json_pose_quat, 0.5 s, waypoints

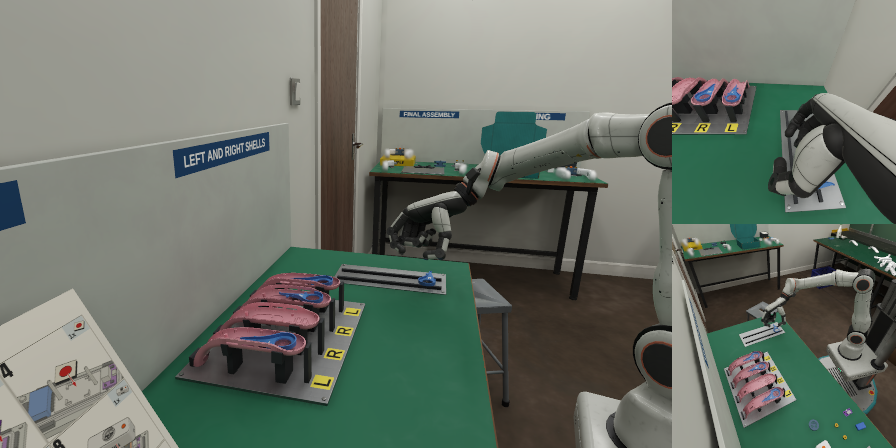R 573 -184 95, 8 48 -87, 99 -14 1, 27, tips 23 33 155, 24 100 157, 9 62 105, -14 57 94, -31 55 85. Base. Camera 320 791 476, 41 -86 -29, -90 -43 1
{"arm": {"position": [0.573, -0.184, 0.095], "rotation": [0.162, -0.729, -0.637, -0.193], "gripper": 0.027, "thumb": [0.023, 0.033, 0.155], "index": [0.024, 0.100, 0.157], "middle": [0.009, 0.062, 0.105], "ring": [-0.014, 0.057, 0.094], "little": [-0.031, 0.055, 0.085]}, "base": [0.000, 0.000, 0.000]}

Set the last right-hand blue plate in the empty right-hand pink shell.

{"arm": {"position": [0.547, -0.236, 0.041], "rotation": [0.127, -0.823, -0.511, -0.213], "thumb": [0.023, 0.032, 0.155], "ring": [-0.014, 0.057, 0.093], "little": [-0.030, 0.055, 0.085]}}
